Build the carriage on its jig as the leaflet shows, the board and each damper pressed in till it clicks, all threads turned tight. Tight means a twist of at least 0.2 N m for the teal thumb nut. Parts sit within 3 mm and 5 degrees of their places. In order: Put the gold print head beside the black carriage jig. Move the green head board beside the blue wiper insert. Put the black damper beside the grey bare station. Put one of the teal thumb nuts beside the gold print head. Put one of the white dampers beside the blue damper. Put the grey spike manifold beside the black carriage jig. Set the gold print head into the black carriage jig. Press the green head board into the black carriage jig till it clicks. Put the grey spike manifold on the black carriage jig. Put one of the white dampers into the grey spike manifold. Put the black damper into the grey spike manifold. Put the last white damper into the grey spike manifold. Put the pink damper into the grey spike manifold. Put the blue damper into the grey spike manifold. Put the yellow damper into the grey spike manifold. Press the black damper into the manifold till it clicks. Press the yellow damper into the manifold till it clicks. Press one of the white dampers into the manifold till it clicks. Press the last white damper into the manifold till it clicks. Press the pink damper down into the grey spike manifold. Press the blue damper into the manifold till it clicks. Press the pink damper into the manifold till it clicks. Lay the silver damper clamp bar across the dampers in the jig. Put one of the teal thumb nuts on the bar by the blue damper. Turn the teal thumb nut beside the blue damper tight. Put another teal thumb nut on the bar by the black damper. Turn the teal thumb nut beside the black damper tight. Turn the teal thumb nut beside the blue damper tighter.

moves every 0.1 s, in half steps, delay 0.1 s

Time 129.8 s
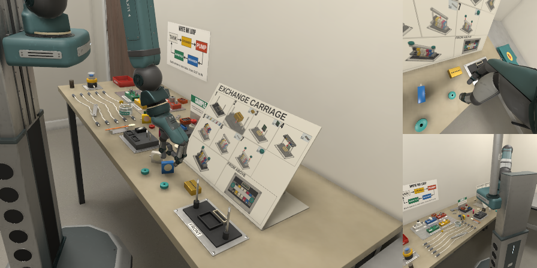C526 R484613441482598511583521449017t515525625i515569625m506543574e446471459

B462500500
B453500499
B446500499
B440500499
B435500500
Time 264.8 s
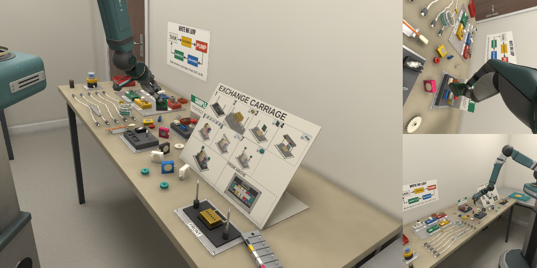C526 R468599526560580508493496600000t517537623i518550625m506545565e427472470

R557508392501526502500
R556508391501526502500
R554510392501528502500
R554510392501528502500
R554512392501528502500
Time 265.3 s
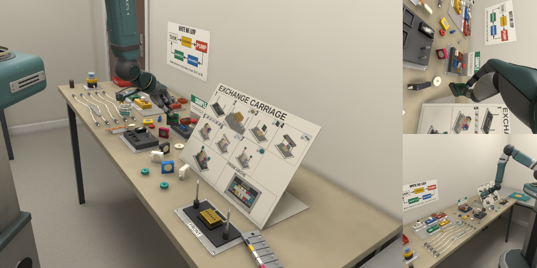C526 R481601497558581495517494598000t517537623i518550625m506545565e438471460

R554512392501530502500
R554512392503530501500
R553514390503530501500
R553514390503530501500
R553514390501530502500
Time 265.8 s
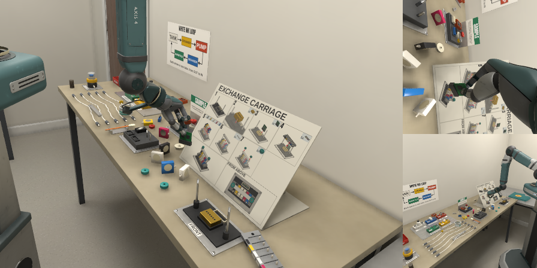C526 R495605468553583482543492590000t517537623i518550625m506545565e450473446

R553514390501530502500
R553516390502530499500
R554516392502530499500
R553518390503530501500
R551520391503528501500
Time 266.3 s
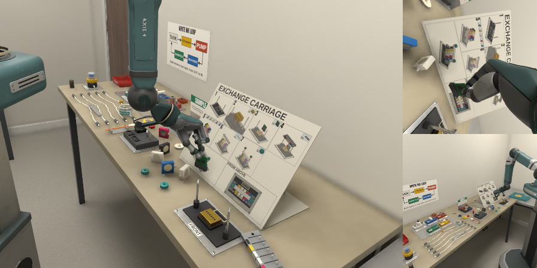C526 R508609439546584470566491575000t517537623i518550625m506545565e460477429

R551524394502526499500
R546532404502524499500
R536540420502520499500
R521546451500512500500
R509544480
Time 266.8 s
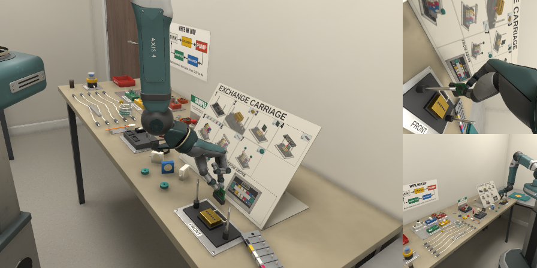C526 R521617413538585462581489557000t517537623i518550625m506545565e466486413

R502526496
hold
R497500499
hold
R501498502
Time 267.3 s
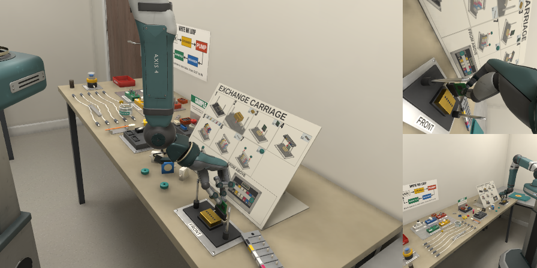C526 R522623411537585462582489556000t517537623i518550625m506545565e468492411

R502488506
R505476511500498500500
R505470516500496500500t502505499i500496499
R505468516
R506472513500498500500
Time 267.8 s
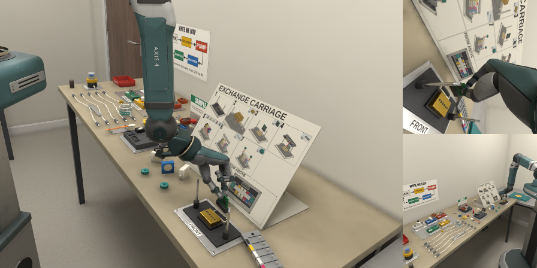C526 R522618413538585462581489557000t517537623i517550625m506545565e467486413

R504478509500498500500t501507498i500495498
hold
hold
R500500500
hold
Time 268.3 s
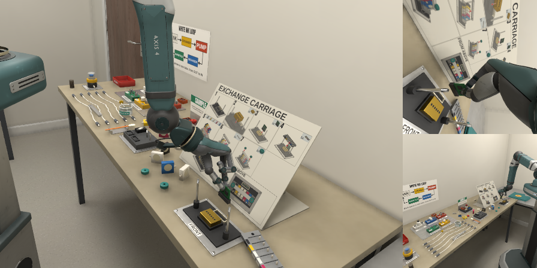C526 R523614415538585463581489558000t517536624i517548625m506545565e466484414

B499500500
B491500500
R500500500 B479500501
B471500507
B475499513
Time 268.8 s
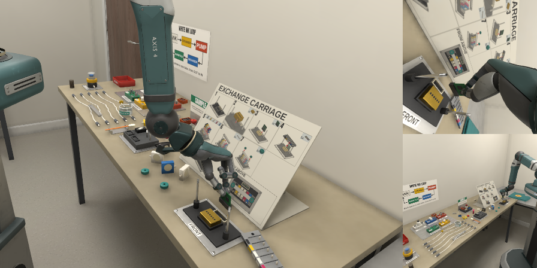C526 R523614406537585462582489556000t517536624i517548625m506545565e465484408

hold
hold
hold
hold
hold
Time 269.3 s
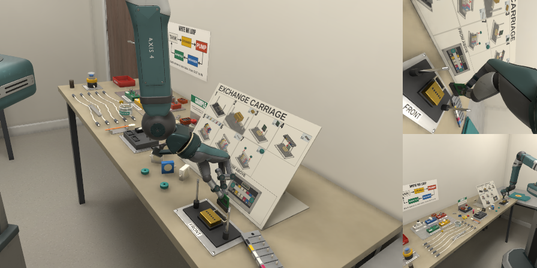C526 R522614406538585463580489559000t517536624i517548625m506545565e464484404

hold
hold
hold
hold
hold
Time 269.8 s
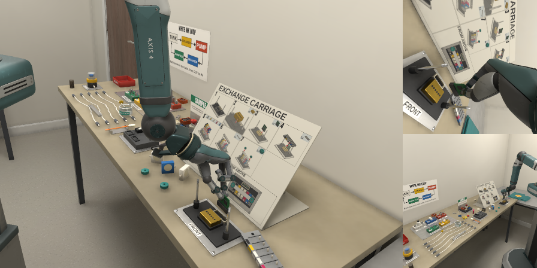C526 R522614405538585463581489558000t517536624i517548625m506545565e464484404

R500508512499498503500
R501516521499496506500
R502524525498494508500
R500528526498494508500
R500528519
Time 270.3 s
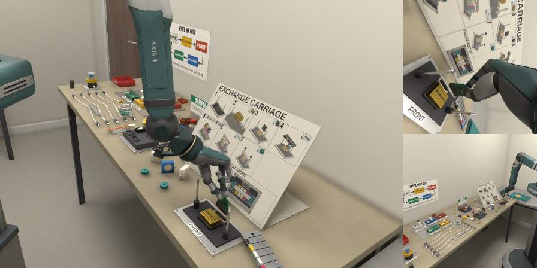C526 R522618409535586463579494561000t517536624i517548625m506545565e465486406

R499524510
R499512506
R497504502500500500500
R498500501
hold
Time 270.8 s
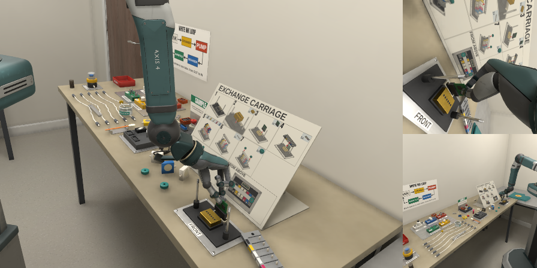C526 R522622411535586464578494562000t517536624i517548625m506545565e466490407

hold
R500502500
R501504502
R501506502498498501500
R501508502
R501512502
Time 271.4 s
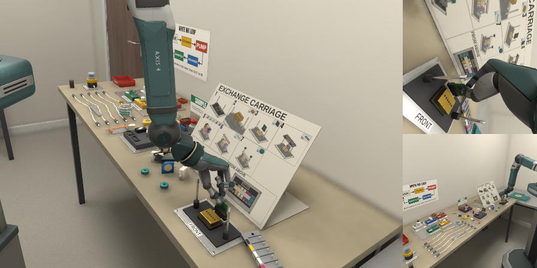C526 R522623411535586463578495563000t517536624i517548625m506545565e466491407

R500514500
R500510500
R498506501
hold
hold
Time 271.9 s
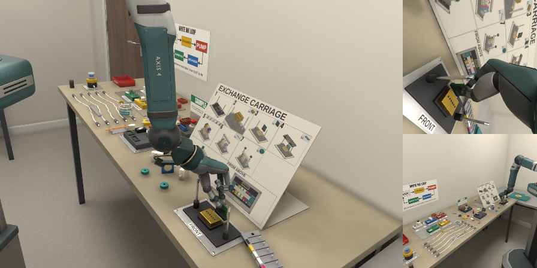C526 R522626411535586463578495563000t517536624i517548625m506545565e467493408

hold
R500502500t502519493i502487495m500499501
R502504499t504533484i506473485
R503512498t506544473i509462473
R503520498t507543473m500501498
R502526496500500500500t507543473i509461471
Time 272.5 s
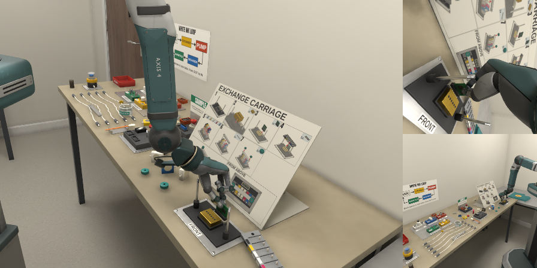C526 R522626411535586463578495563000t516539623i517548625m506544566e467494408

R505532497t505541475i510459468
R505532497m500500499
hold
R508532497
hold
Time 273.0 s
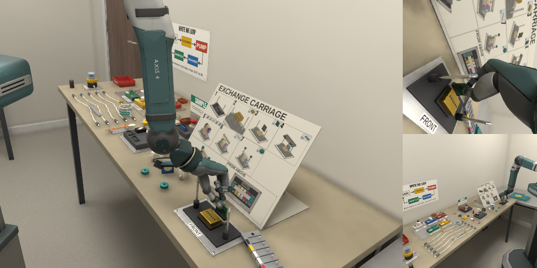C526 R522627411536586463578494563000t516539623i517548625m506545563e467495408

R508530497t504532483i507467479
R504516500t501512496i502488495
R503502501t500499500i500501500
R503500501t500497500i500503500
R502500499t500496500i500505500
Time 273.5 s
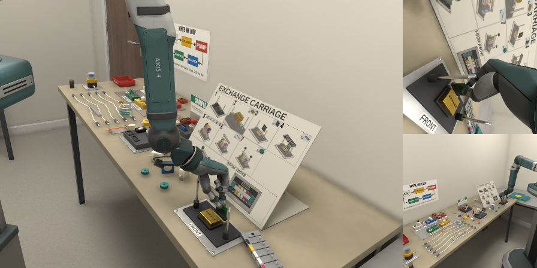C526 R522626411535586463578495563000t516537623i517550625m506545563e467494408

R500498500t499483500i498521499m500499505
R500496500t499469500i498535499m500500505
R500488500t499474500i498531500m500497505
R504476500t500485500m500499505
R522462493501504502500t500496500i500505500m500500506
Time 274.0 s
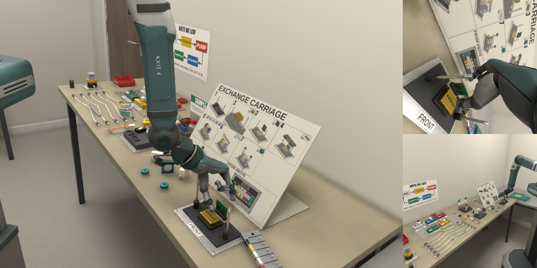C526 R522624411535586463578495562040t515509624i515583625m506543569e467493407

R543452482503508505500
R570454465505516508500
R587466447510522512500i500500501m500500501
R578494426511528514500
R555522412512530511500
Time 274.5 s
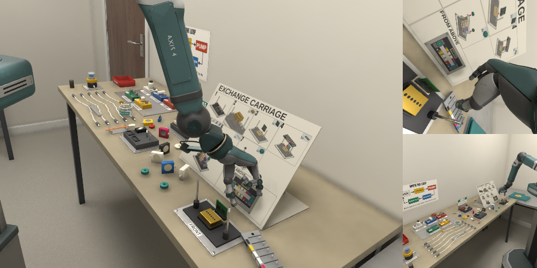C526 R538614402524590465586498551043t515507624i515586625m506544574e465486402

R527554423510526508500
R507572444508518505500
R498568468504510502500
R497552488502504499500
R498530497
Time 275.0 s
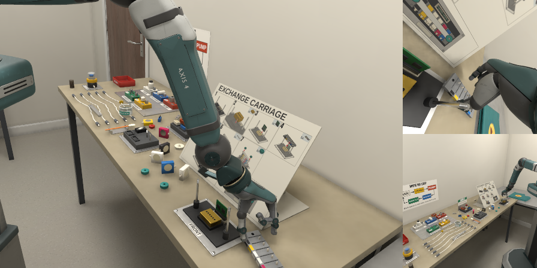C526 R542631387512594468594500535043t515507624i515586626m506544574e469502393

hold
R500500500500500500500
hold
R500502500t499506501i500497500
R499510503501500502500
R502518503501502502500t500505500i501497500
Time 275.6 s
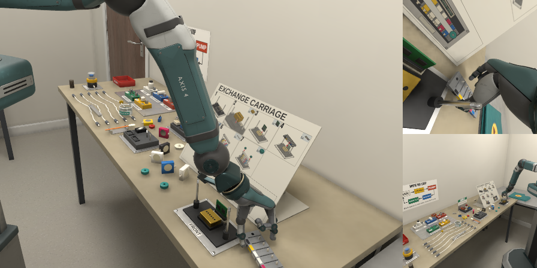C526 R542632387512594468594500535042t515508624i515585626m506544574e469503393

R502518503i500496500
R501516502t500502500i500496500
R500512500500500500500t500503500i500496500
R500508500t500504500i500495500
Rt500504500i500495500
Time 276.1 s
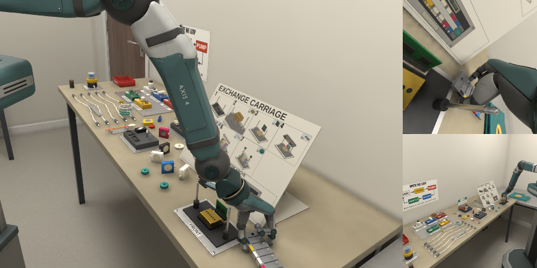C526 R543636387511594469594500534033t515514625i515579626m506544574e470507393

Rt500504500i500494500
R497504499t500499500i500499500
Rt501504499i501495499
Rt501508499i501491499m500500497
Rt501512498i502487498
Rt501514498i502485497m500500497
R497494499t502519496i503480495m500500497
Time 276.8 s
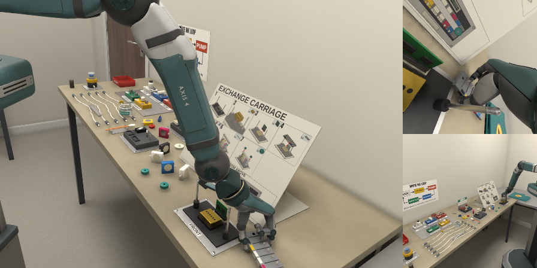C526 R543636387511594469594500534028t515517624i515576625m506544572e470508393

R497482499t502520496i503480495m500500497
R501464502t502522495i502479495m500500497
R500446504m500500497
R494430513498496501500m500500497
R488418526498492504500
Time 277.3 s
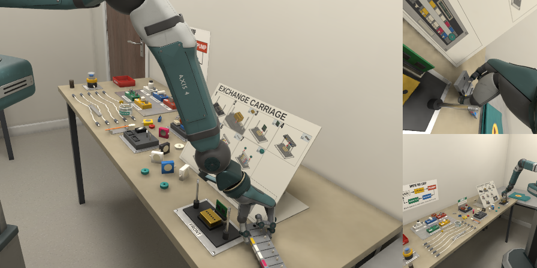C526 R543629388511594469594500534027t515518624i515575625m506544568e469501393

R478418543498490504500t501521496m500500497
R462426553497488502500
R443440556496486500500
R429454555497486499500m500501498
R416466551498486497500
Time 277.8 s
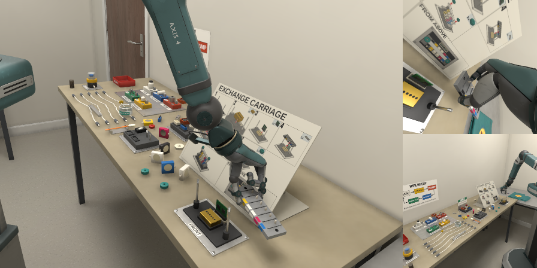C526 R532608400514594468589502545027t515518624i515575625m506544564e461476401

R410476546498486497500
R413488539498488497500
R425498531498490497500
R449514521499492498500
R473524513
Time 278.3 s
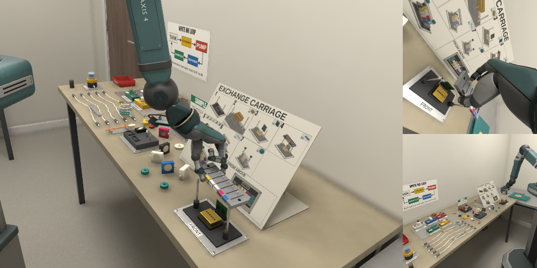C526 R512604410521592468584500554027t515518624i515575625m506545562e456469406

R489518505
R498506501500500500500
hold
hold
R500502500499498498500
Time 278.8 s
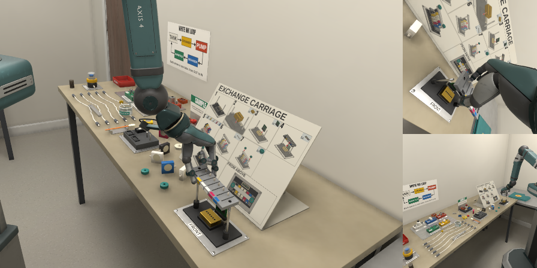C526 R509607412522592468583500556027t515518624i515575625m506545562e457471407

R500506500
R500508500499498498500
R500508500498498497500
R500510500
R500510500
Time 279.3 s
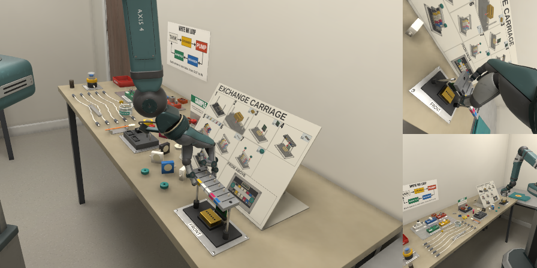C526 R509609412524591467582499557027t515518624i515575625m506545562e459473407

R500508500
R500508500
R500510500
R500510500
R500510500
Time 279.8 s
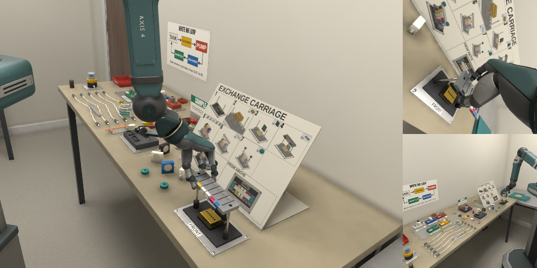C526 R509611412524591467582499557027t515518624i515575625m506545562e460475408

R500508500
R500508500
R500508500
hold
hold
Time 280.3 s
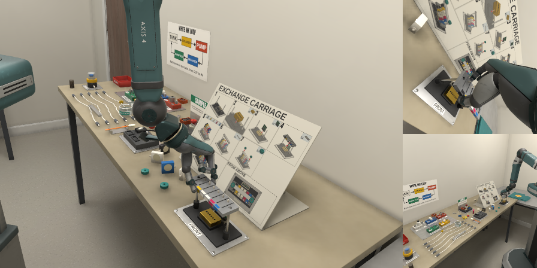C526 R509614412524591467582499557027t515518624i515575625m506545562e461477408

hold
R497500499
hold
R497500499
hold
hold
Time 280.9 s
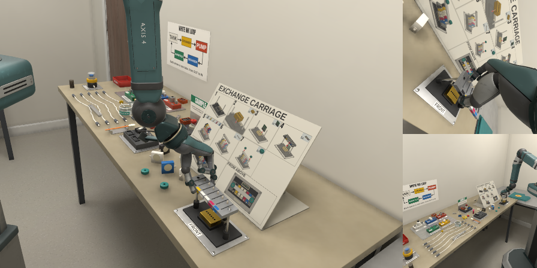C526 R509614412524591467582499557027t515518624i515575625m506545562e461478408

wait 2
R500500500
R500502500
R500504500
R500504500
hold
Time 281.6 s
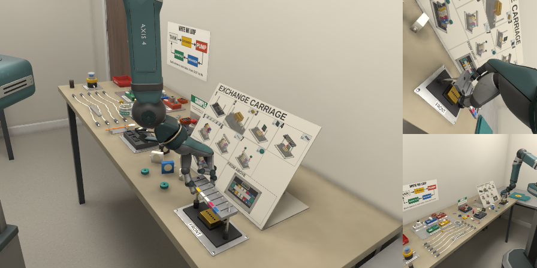C526 R509615412524591467582499557027t515518624i515575625m506545562e461478408

hold
hold
R500504500
R502508499
R502510499
R500510500t501522495
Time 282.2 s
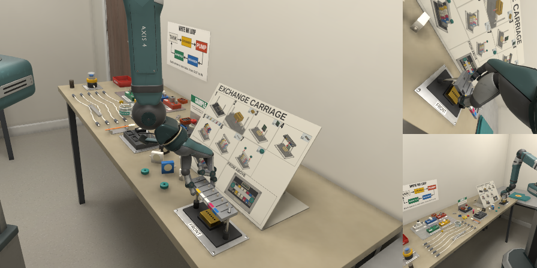C526 R509616412524591467582499557027t515518624i515575625m506545562e462479408

hold
hold
hold
R502502499
R502504499500502500500
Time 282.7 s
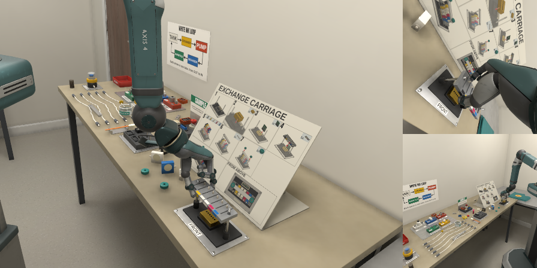C526 R509617412524591467582499557027t515518624i515575625m506545562e462480408

R500512500
R500520500
R500530500500500500500
R500536500
R500536500
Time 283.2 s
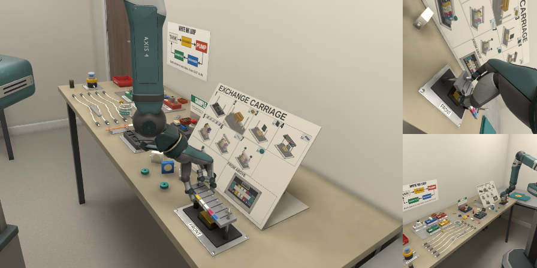C526 R509621412524592468582499557027t515518624i515575625m506545562e464484408

R500532500
R502526499
R499520498
R500510500
hold
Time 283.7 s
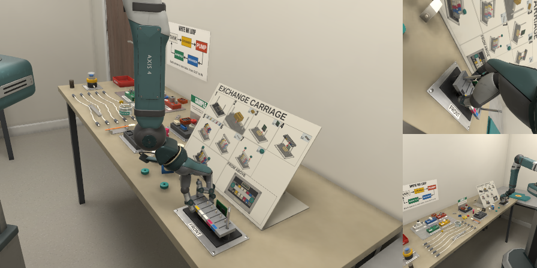C526 R509629412524592468582499557027t515518624i515575625m506545562e467492408

R500500500
hold
Rt500517497i502484497
Rt500506499i501495499
Rt500499500i500501500
Rt500497500i500503500
Rt500495500i500504500
Rt500494500i500506500m500499505
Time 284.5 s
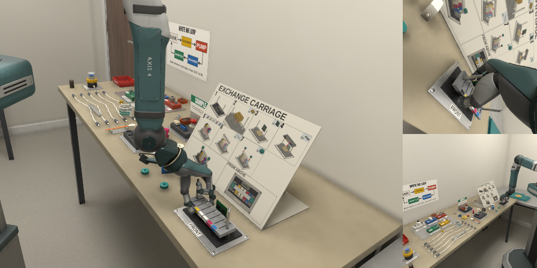C526 R509630412524592468582499557031t515515624i515577625m506545562e467493408

Rt500496500i500504500m500499506
Rt500499500m500500506
Rm500500506
R500498500m500500506
hold
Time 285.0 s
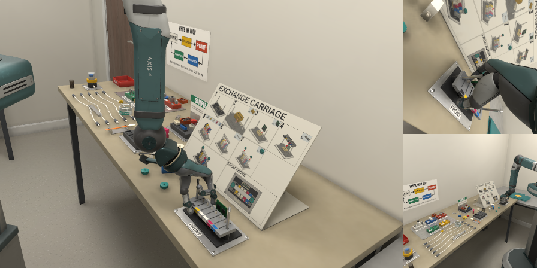C526 R509630412524592468582499557037t515512624i515582625m506544572e467493408

R500498500
R500496500m500500501
R500486500
R498472501
R496452505500498500500
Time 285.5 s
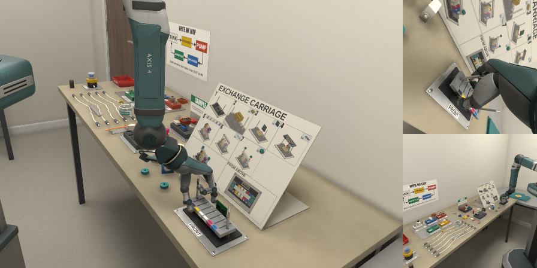C526 R509627412524592468582499557037t515512624i515582625m506544574e466491408

R494438513499496498500
R483442537498488497500
R473456565496478493500
R465480589495472492500
R462504603496468493500
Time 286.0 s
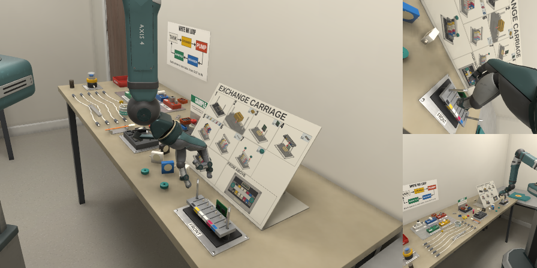C526 R505614422531590469575497566037t515512624i515582625m506544574e461479413

R463518609495468496500
R464524611497468499500
R468526606498472501500
R474528593498478504500
R481530567499484503500
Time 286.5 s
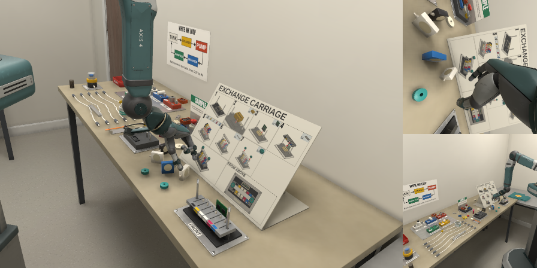C526 R496619450541588476553499585037t515512624i515582625m506544574e456483432

R486532542499490503500
R492520522
hold
hold
hold
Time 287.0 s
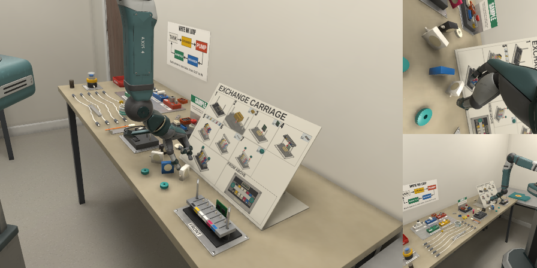C526 R494624458541589478548500588037t515512624i515582625m506544574e455488438

R498512501t500505500i500495500
R499524503499498498500
R501526502i500495500
R500520500t500504500i500495500
R499512498t500504500i500496500
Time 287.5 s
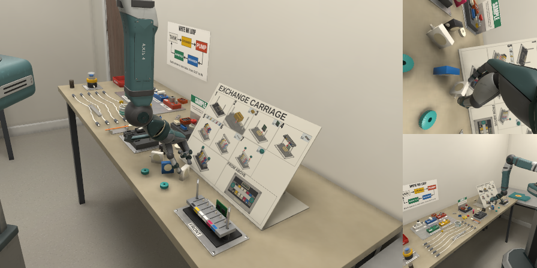C526 R494629458541588478547500588029t515517624i515576625m506544574e456493439

R500506500i500496500
Rt500504500i500496500
Rt500504500i500496500
Rt500499500i500501500
Rt500503499i501497499m500500499
R500498500t500506499i501493499m500500497
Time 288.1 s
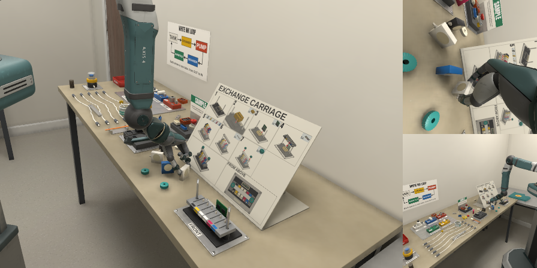C526 R494630458541588478547500588024t515519624i515573625m506544574e457494440

R500490500t500507499
R502480499t500507499m500500497
R508464490500504500500t500508499i500493499m500500497
R519452478500508500500m500500497
R540448455500514500500t501508499m500500497
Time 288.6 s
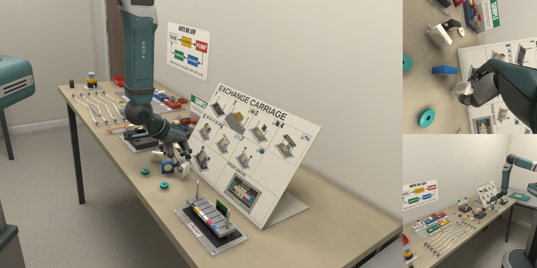C526 R495624457541588477549500587022t515521624i515572625m506544570e456487437

R557454433500518500500
R567460416500522500500i501492499m500500497
R569464408500524500500
R562470401500526500500
R553474394500526500500m500501497
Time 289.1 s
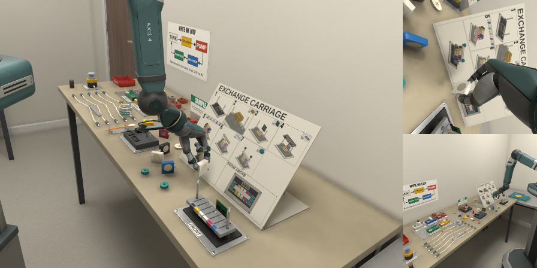C526 R509614439536588471563500578022t515521624i515572625m507544566e458479424

R536482386500526500500
R518490384501526502500
R503502394501524502500
R496512412501520502500
R495526444501514502500
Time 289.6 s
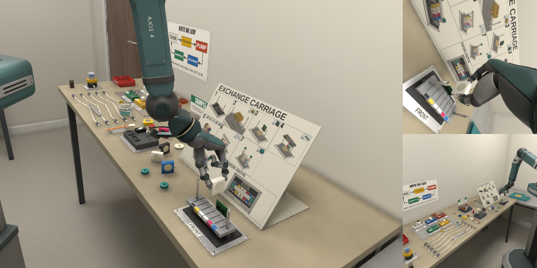C526 R517610411528589464579500561023t516521624i515572625m507545563e460476407

R497534473500506500500
R499524491
hold
hold
hold
